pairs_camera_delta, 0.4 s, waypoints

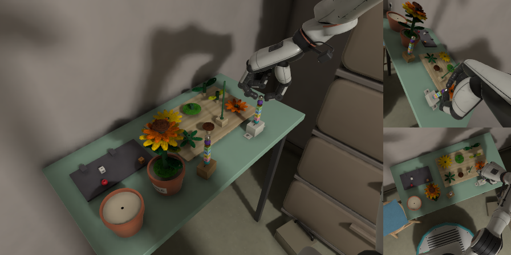R 212 -88 807, 2 74 67, -96 -18 22, 6, tips 25 47 155, 25 84 157, 9 63 99, -14 59 88, -31 58 80. Base. Camera 1368, -2 -74 -67

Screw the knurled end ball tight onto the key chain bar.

position x=+0 y=+0 z=+0 rotation rx=+0.1 ry=-0.1 rz=+0.0 grip=-6 thumb thumb_x=-15 thumb_y=+6 thumb_z=+0 index index_x=+14 index_y=-6 index_z=+0 middle middle_x=+0 middle_y=+0 middle_z=+0 ring ring_x=+0 ring_y=+0 ring_z=+0 little little_x=+1 little_y=+0 little_z=+0 | base forward=+0 left=+0 turn_left=+0.0
